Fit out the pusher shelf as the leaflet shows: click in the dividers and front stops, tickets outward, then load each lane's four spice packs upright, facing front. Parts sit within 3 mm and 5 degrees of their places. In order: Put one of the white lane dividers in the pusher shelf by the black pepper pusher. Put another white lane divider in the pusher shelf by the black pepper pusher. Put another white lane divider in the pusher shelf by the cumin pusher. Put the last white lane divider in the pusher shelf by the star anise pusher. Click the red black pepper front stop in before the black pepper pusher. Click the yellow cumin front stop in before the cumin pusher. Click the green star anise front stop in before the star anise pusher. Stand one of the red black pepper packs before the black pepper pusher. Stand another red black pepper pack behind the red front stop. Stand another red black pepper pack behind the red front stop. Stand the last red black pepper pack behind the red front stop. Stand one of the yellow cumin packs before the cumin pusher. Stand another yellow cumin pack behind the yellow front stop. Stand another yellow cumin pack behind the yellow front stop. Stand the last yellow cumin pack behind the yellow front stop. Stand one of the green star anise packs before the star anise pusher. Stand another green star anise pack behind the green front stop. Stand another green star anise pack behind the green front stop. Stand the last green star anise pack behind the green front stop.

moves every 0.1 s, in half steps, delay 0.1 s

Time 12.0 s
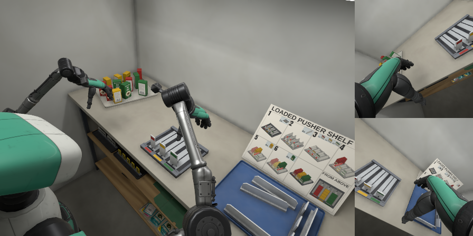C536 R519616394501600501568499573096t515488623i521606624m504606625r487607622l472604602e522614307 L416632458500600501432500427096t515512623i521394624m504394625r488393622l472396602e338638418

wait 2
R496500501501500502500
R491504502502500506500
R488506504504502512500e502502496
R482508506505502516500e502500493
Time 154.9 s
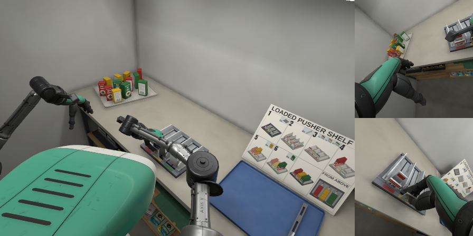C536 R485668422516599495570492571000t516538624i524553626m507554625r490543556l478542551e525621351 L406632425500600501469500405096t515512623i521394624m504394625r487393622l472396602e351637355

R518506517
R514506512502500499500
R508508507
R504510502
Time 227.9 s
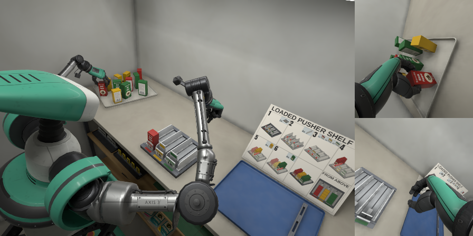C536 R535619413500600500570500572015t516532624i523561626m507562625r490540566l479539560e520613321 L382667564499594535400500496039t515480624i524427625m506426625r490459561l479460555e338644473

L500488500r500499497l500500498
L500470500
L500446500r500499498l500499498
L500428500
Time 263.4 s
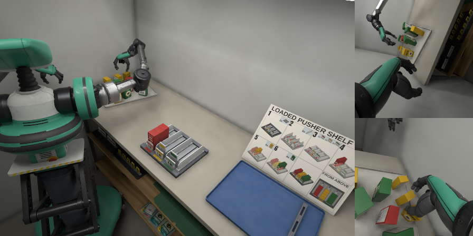C536 R413649591487599508401486509051t515514624i524580625m506580625r490540566l479539559e458628510 L322649532485591538407500464050t515486625i524421626m506420626r490460566l478461559e254654466

hold
R505500494498494494500t500497500i500504500m500503500
R511502492496488488500
R516502488497484482500t500497500m500503500
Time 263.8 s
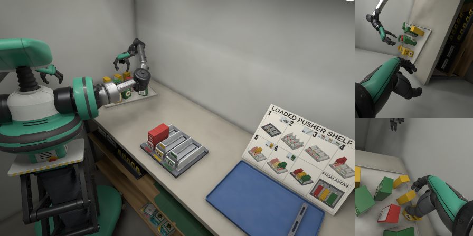C536 R414649590490599507401489506054t515513624i524581625m506581625r490540566l479539559e457628511 L322649532485591538407500464050t515486625i524421626m506420626r490460566l478461559e254654466

R520502487496482478500
R523502488496480475500
R523502488496480475500
R523504490497482480500
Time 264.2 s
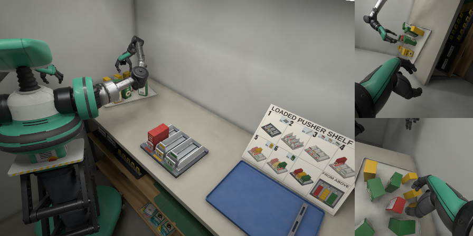C536 R419650587505600504400506492058t515511624i524583625m506583625r490540566l479539559e454626513 L322649532485591538407500464050t515486625i524421626m506420626r490460566l478461559e254654466

R520506493500484483500
R514508495499488486500
R510510497500492490500
R507510500500496493500
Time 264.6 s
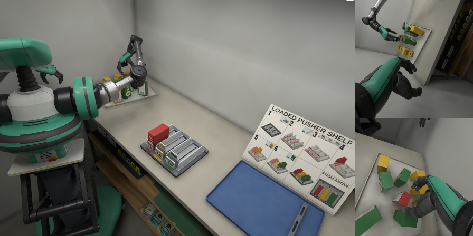C536 R423652586517598504403517482058t515511624i524583625m506583625r490540566l479539559e452625515 L322649532485591538407500464050t515486625i524421626m506420626r490460566l478461559e254654466

R504508499
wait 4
R500500500
hold
hold
hold
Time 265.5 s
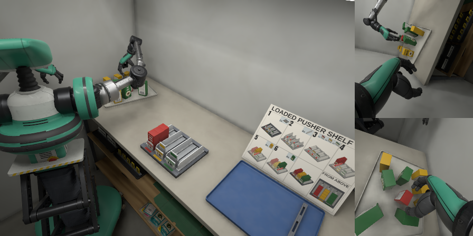C536 R424653586519598505404519481058t515511624i524583625m506583625r490540566l479539559e452625515 L322649532485591538407500464050t515486625i524421626m506420626r490460566l478461559e254654466

R499502498500502500500
R499508498500506500500
R500512497500510500500
R500514497500512500500
R499524498
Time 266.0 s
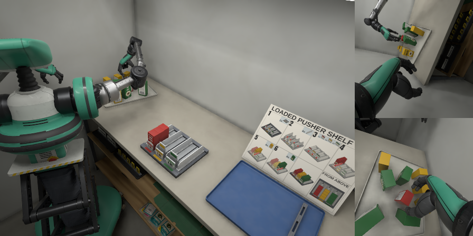C536 R424655586519598504403520485058t515511624i524583625m506583625r490540566l479539559e453626514 L322649532485591538407500464050t515486625i524421626m506420626r490460566l478461559e254654466

R499534498
R500536500
R500532500
R499526498500500500500
